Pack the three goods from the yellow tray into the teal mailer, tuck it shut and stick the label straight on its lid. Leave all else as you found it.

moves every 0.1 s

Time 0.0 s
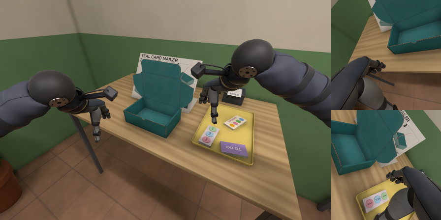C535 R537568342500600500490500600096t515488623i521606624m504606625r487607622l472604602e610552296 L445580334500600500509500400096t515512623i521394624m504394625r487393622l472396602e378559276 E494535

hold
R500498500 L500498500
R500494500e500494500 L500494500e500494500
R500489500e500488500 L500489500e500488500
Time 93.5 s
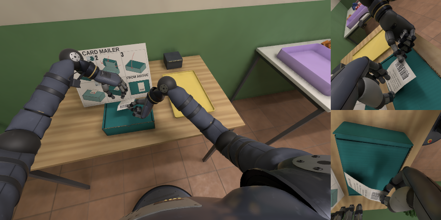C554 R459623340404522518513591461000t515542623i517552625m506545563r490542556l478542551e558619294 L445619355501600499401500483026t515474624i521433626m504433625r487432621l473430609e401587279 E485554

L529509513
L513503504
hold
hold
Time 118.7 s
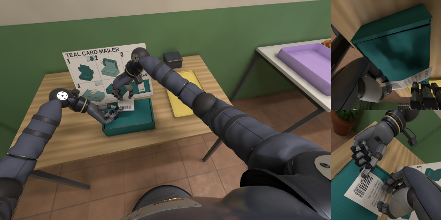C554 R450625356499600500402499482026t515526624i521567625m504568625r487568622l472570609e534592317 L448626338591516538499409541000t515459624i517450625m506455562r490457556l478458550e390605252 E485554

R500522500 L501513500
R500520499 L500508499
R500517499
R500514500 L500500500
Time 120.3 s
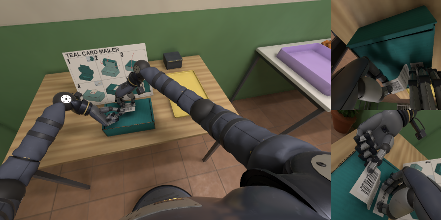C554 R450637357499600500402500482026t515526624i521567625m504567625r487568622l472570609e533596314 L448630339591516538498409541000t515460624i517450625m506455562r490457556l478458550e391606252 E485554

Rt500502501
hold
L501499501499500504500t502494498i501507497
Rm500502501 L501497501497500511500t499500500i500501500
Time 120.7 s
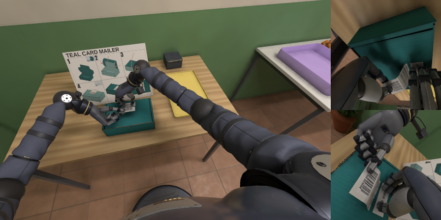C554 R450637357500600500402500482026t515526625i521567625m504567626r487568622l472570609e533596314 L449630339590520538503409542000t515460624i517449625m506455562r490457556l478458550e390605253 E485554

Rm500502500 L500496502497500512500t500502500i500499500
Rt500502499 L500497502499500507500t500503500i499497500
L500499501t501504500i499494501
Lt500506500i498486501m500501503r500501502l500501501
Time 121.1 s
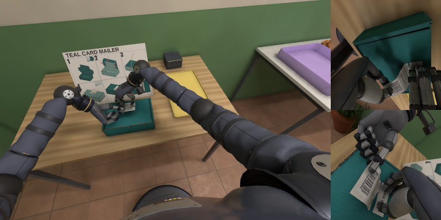C554 R450637357499600500402500482026t515526625i521567625m504568625r487568622l472570609e533596314 L448629339588529538511411543000t515464624i517448626m506455562r490457556l478458550e389603255 E485554

Rt499502499m499501501 L500500499t500505500i498483501m500501506r500503503l501502505
L500500495t500502500i499485499r500502506l500501504
L498501491i500494497r500501504l501502504
Rm500501501 L497501490i500500498m500502504l500501504
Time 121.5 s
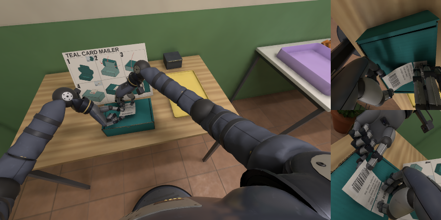C554 R450637356499600500402499482026t515526624i521567625m503568625r487568622l472570609e533596314 L448629336588529538511411543008t515467624i515433624m506456568r490460561l479461556e388603253 E485554

Rt500503500m501500500 L498501491i500506500m500502504r500500502l501501504
Rt501507499i500497500m501499500 L499501491i500506501r500500502
L500500490m500500502r500500502
L499499488m500499502r500500502l500500501
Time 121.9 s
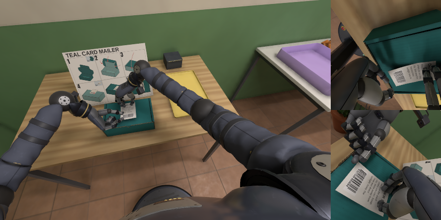C554 R450637356499600500402499482021t516529624i521564625m504567625r487568622l472570609e533596314 L448628331588529538511411543004t515467624i515438625m506458572r490460564l479461559e386603249 E485554

Rm500498500 L499500489r500500502
Rt500501500i500501500 Lr500500502
Rt500499500 Lm500499501
Ri500502500m500501500
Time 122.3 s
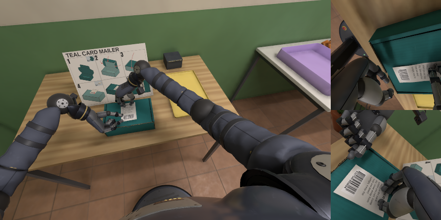C554 R450637356499600500402499482019t516531623i521564625m504566625r487568622l472570609e533596314 L448628329588529538511411543004t515467624i515439625m507457574r490460566l479461560e385603246 E485554

Rt499498501
Rt499497501i500503501 L491496498504501500500
L475487494510501501500
L461482491516502501500
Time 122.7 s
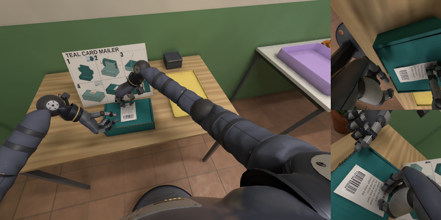C554 R450637356499600500402499482019t516531623i521564625m504567624r487568622l472570609e533596314 L441624327588526539512407534004t515467624i515439625m507457574r490460566l479461560e382602242 E485554

L453482492520504499500
R501500498 L449485493522505496500
R502489495 L447486494523505495500
R504486486t500498501m500500501 L447486494523505495500
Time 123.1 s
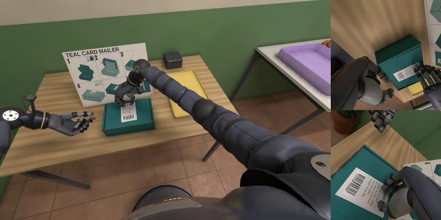C554 R450634354499600500402499482023t515528624i521566626m504567625r487568622l472570609e535596314 L419617323592508539508400500004t515467624i515439625m507457574r490460566l479461560e375596225 E485554

R506493473t500498501i500501500 L447486493523505496500
R506505473t500498500 L460489495518504497500
R503512486 L481495498
R501513497 L497500500502501499500
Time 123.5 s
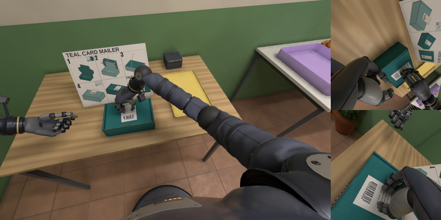C554 R452637346499600500402499482026t515526624i521567626m504567626r487568622l472570609e540602311 L405613322594497535504402480004t515467624i515439625m507457574r490460566l479461560e374595220 E485554

R500507500 L501501501
R500497497m500501500
R501489491
R503487485
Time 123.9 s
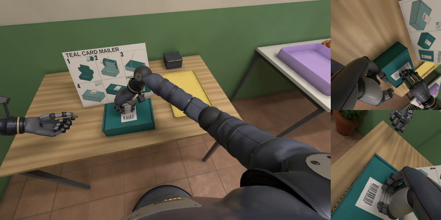C554 R452634343499600500402499482026t515526624i521567626m504567625r487568622l472570609e541603311 L405613322594496534504402480004t515467624i515439625m507457574r490460566l479461560e374596220 E485554

R505497477
R505507479
R502511489
R500510497
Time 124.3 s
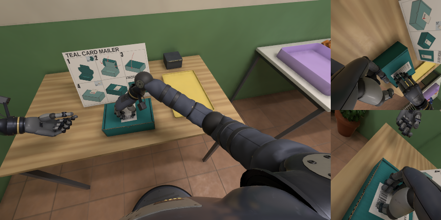C554 R454637336499600500402499482026t515526624i521567626m504567625r487568622l472570609e545607308 L405613322594496534504402480004t515467624i515439625m507457574r490460566l479461560e374596220 E485554

hold
hold
hold
Rt500501500
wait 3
R502488501t501491501i500509500m499510501r500509500l500509500 L501500499t500509500i500491500
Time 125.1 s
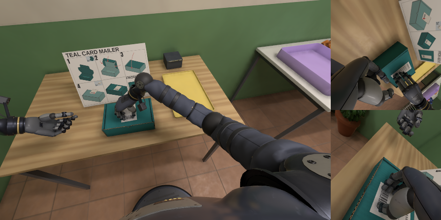C554 R454637336500600500402500482027t515526624i521568626m504568625r487568622l472570609e545607308 L405613322594496534504402480005t515468624i515438625m507457574r490460566l479461560e374596220 E485554

R506476501500502500500t501480500i500517500m499516500r500515500l500517500 Lt500518500i500483500
R520473501500506502500t500479500i500520500m500517500r500520500l500519500 Lt500524500i500476500
R535477502500510504500m500513500l501512499 L500499500t500520500i500480500
R544480503500513504500t500495500m500507500
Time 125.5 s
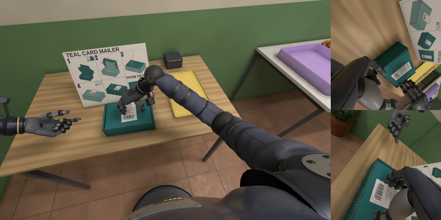C554 R465626337496600501400496493068t515505625i521588626m504588626r487589622l472591609e553607308 L405613321594496534504402480043t515493625i515413625m507457574r490460566l479461560e374596219 E485554

R547482503500514504500t500499500
R547483503500513504500l500501500
R546483503500513504500
R546483503500513505500
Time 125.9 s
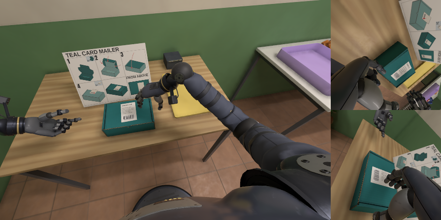C554 R485618339489599503402489514070t515504625i521589626m504589626r487590622l472592608e573609303 L405613321594496534504402480047t515496625i515411625m507457574r490460566l479461560e374596219 E485554

R546483502500514505500
R546483502500514504500
R543484503500512503500
R526491502500507502500
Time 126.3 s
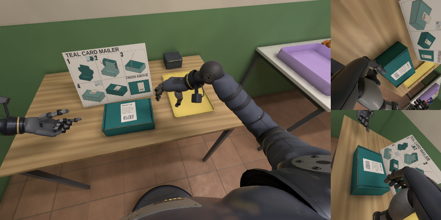C554 R503611340483598506407482532070t515504625i521589626m504589626r487590622l473591608e591607295 L405613322594496534504402480047t515496625i515411625m507457574r490460566l479461560e374596220 E485554

R508497501
hold
R499500500
hold
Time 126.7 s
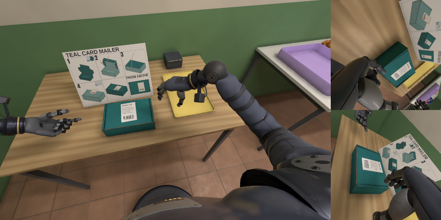C554 R504611340483598506407482533070t515504625i521589626m504589626r487590622l473591608e593607293 L405613321594496534504402480047t515496625i515411625m507457574r490460566l479461560e374596219 E485554

hold
hold
hold
hold
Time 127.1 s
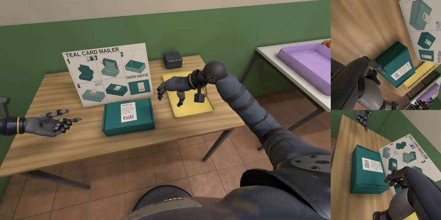C554 R504611340483598506407482533070t515504625i521589626m504589626r487590622l473591608e593607293 L405613321594496534504402480047t515496625i515411625m507457574r490460566l479461560e374596219 E485554

hold
R500500500
hold
hold
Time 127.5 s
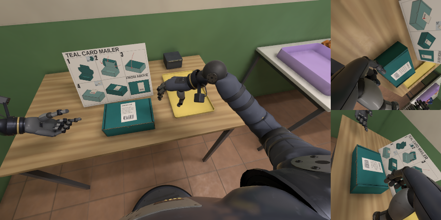C554 R504611340483598506407482533070t515504625i521589626m504589626r487590622l473591608e593607293 L405613321594496534504402480047t515496625i515411625m507457574r490460566l479461560e374596219 E485554

done
